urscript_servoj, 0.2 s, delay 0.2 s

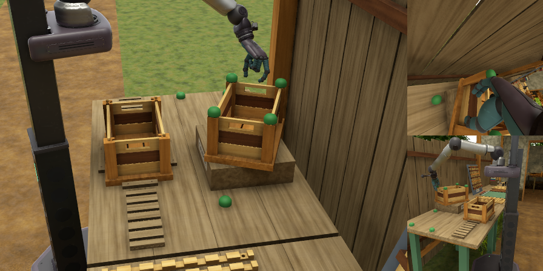R joints -20 81 -41 62 5 41 65, 665 -112 254, -23 -9 -97, 48 -88 -3, 52, tips 15 13 124, 23 80 125, 7 80 126, -10 40 66, -22 39 59. Torso joints 996. Base. Camera -212 -1546 977, 36 78 -51, 91 -42 1
servoj([-0.3538, 1.4119, -0.7194, 1.0805, 0.0817, 0.7243, 1.1323])
rq_move(118)
set_thumb([0.015, 0.013, 0.124])
set_index([0.023, 0.080, 0.125])
set_middle([0.007, 0.080, 0.126])
set_ring([-0.010, 0.040, 0.066])
set_little([-0.022, 0.039, 0.059])
set_torso([0.996])
set_base([0.000, 0.000, 0.0000])

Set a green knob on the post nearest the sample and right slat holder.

servoj([-0.3222, 1.5693, -0.6675, 1.0356, 0.0075, 0.4175, 0.9845])
rq_move(119)
set_ring([-0.010, 0.041, 0.066])
set_little([-0.021, 0.039, 0.059])
